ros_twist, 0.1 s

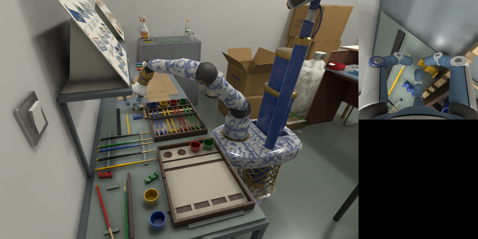R 622 -190 36, 47 0 -88, -88 1 -47, 26, tips 0 -21 132, 18 11 133, -18 11 133. Base. Camera 610 811 569, -21 -81 -54, -97 25 0

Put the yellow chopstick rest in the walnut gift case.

twist: {linear: {x: 0.000, y: 0.001, z: -0.052}, angular: {x: 0.00, y: 0.00, z: 0.00}}
gripper: {position: 0.026}
thumb: {thumb_x: 0.000, thumb_y: 0.000, thumb_z: 0.000}
index: {index_x: 0.000, index_y: 0.000, index_z: 0.000}
middle: {middle_x: 0.000, middle_y: 0.000, middle_z: 0.000}
cmd_vel: {linear: {x: 0.000, y: 0.000}, angular: {z: 0.00}}
